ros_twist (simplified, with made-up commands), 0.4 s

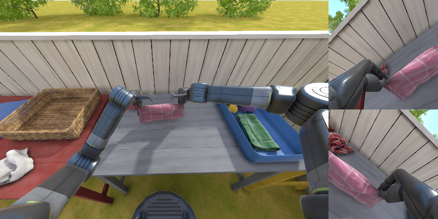R 575 -96 955, 20 3 -98, 97 16 20, 0, tips 16 37 126, 22 51 126, 5 51 126, -13 47 122, -28 49 110. L 550 142 959, 21 1 -98, -98 -5 -21, 0, tips 18 -43 125, 23 -56 127, 5 -46 123, -13 -47 122, -28 -49 109. Base. Head 0 43. Camera 97 0 1382, 70 0 -71, 0 -100 0

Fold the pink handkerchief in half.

right_twist: {linear: {x: 0.011, y: -0.024, z: 0.016}, angular: {x: 0.01, y: -0.07, z: -0.20}}
right_gripper: {position: 0.000}
right_thumb: {thumb_x: 0.000, thumb_y: 0.000, thumb_z: 0.000}
right_index: {index_x: 0.000, index_y: 0.000, index_z: 0.000}
right_middle: {middle_x: 0.000, middle_y: 0.000, middle_z: 0.000}
right_ring: {ring_x: 0.000, ring_y: 0.000, ring_z: 0.000}
right_little: {little_x: 0.000, little_y: 0.000, little_z: 0.000}
left_twist: {linear: {x: 0.063, y: -0.019, z: 0.017}, angular: {x: 0.01, y: -0.07, z: -0.23}}
left_gripper: {position: 0.000}
left_thumb: {thumb_x: 0.000, thumb_y: 0.000, thumb_z: 0.000}
left_index: {index_x: 0.000, index_y: 0.000, index_z: 0.000}
left_middle: {middle_x: 0.000, middle_y: 0.000, middle_z: 0.000}
left_ring: {ring_x: 0.000, ring_y: 0.000, ring_z: 0.000}
left_little: {little_x: 0.000, little_y: 0.000, little_z: 0.000}
cmd_vel: {linear: {x: 0.000, y: 0.000}, angular: {z: 0.000}}
head: {pan: 0.00, tilt: 0.00}
